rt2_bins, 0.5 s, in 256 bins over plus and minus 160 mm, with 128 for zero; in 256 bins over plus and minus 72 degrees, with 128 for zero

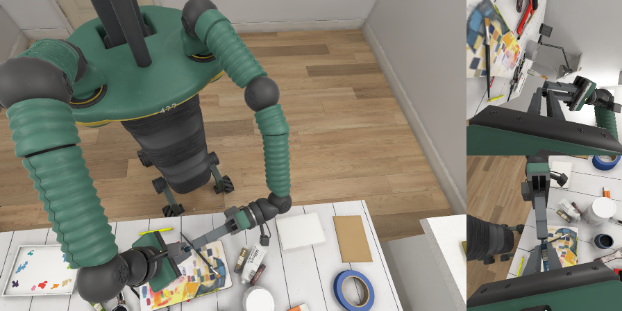R 598 -138 919, -3 38 -92, 100 8 0, 16. L 598 -97 909, -5 -100 1, 12 0 99, 14. Base. Camera 697 -71 1590, -37 25 -89, 50 87 3

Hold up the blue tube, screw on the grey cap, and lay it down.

0 128 128 128 128 128 128 222 126 127 128 127 124 128 230 128 128 128
